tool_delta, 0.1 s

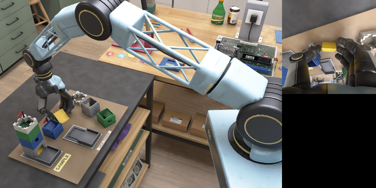R -363 920 930, 14 98 -13, 68 0 73, 46, tips 0 -36 176, 30 33 178, 0 33 178, -30 33 178. Camera 965, 0 66 75, 100 0 0

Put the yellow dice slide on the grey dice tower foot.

R501500503500500500483t500504500i500498500m500496500r500498500
